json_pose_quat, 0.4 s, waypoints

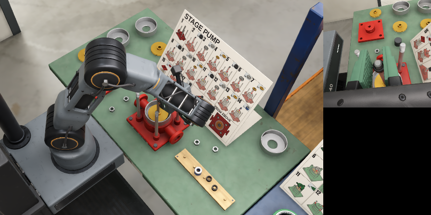R 374 -53 238, 0 93 -36, 100 0 1, 19. Base. Camera -99 -590 1254, 36 39 -85, 76 -65 2
{"arm": {"position": [0.374, -0.053, 0.238], "rotation": [0.397, -0.583, -0.585, -0.400], "gripper": 0.019}, "base": [0.000, 0.000, 0.000]}

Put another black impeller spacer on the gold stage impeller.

{"arm": {"position": [0.375, -0.059, 0.229], "rotation": [0.482, -0.515, -0.518, -0.485], "gripper": 0.016}}
